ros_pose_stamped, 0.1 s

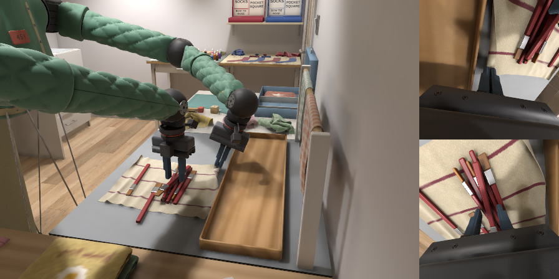R 675 -233 38, 0 0 -100, 95 -30 0, 33. L 790 -115 27, -34 3 -94, -94 10 34, 2. Base. Camera 875 -1063 494, -11 92 -38, 99 12 -1
right_pose: {position: {x: 0.6747, y: -0.2329, z: 0.0381}, orientation: {x: -0.807, y: -0.590, z: -0.002, w: 0.002}}
right_gripper: {position: 0.0333}
left_pose: {position: {x: 0.7905, y: -0.1152, z: 0.0273}, orientation: {x: 0.661, y: -0.731, z: -0.125, w: 0.117}}
left_gripper: {position: 0.0024}
base: {forward: 0.0000, left: 0.0000, turn_left: 0.000}

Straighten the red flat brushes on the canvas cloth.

right_pose: {position: {x: 0.6736, y: -0.2331, z: 0.0365}, orientation: {x: -0.807, y: -0.590, z: -0.002, w: 0.002}}
right_gripper: {position: 0.0293}
left_pose: {position: {x: 0.7905, y: -0.1152, z: 0.0273}, orientation: {x: 0.661, y: -0.731, z: -0.124, w: 0.116}}
left_gripper: {position: 0.0055}
